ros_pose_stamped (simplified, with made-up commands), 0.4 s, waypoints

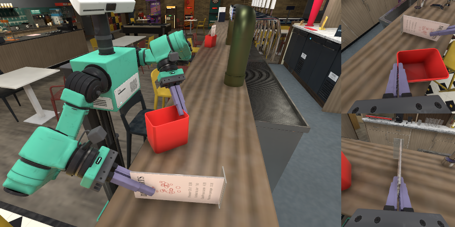R 397 -436 1235, 84 15 -52, 18 -98 0, 3. L 419 -187 1292, 44 -51 -73, -76 -65 0, 2. Camera 512 -647 1588, -23 81 -54, 96 27 -2
right_pose: {position: {x: 0.3970, y: -0.4359, z: 1.2353}, orientation: {x: -0.867, y: -0.078, z: -0.490, w: 0.045}}
right_gripper: {position: 0.0034}
left_pose: {position: {x: 0.4195, y: -0.1874, z: 1.2925}, orientation: {x: 0.846, y: -0.388, z: 0.332, w: 0.152}}
left_gripper: {position: 0.0022}

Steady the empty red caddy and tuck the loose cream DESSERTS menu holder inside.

right_pose: {position: {x: 0.4073, y: -0.4250, z: 1.3168}, orientation: {x: -0.884, y: 0.107, z: -0.442, w: 0.107}}
right_gripper: {position: 0.0001}
left_pose: {position: {x: 0.4193, y: -0.1873, z: 1.2926}, orientation: {x: 0.846, y: -0.387, z: 0.333, w: 0.152}}
left_gripper: {position: 0.0000}
